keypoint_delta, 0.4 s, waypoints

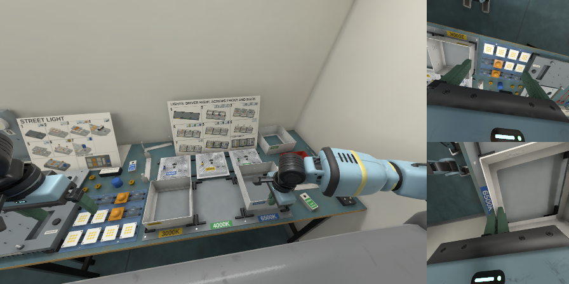R 228 548 260, -1 100 0, -14 0 99, 2. L -368 371 149, 0 100 1, -99 0 -13, 110. Base. Head -8 42. Camera 637, 0 67 74, 100 0 0

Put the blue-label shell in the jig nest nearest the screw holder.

R502524490499500510500500501 L500500500 B500500500 E499499
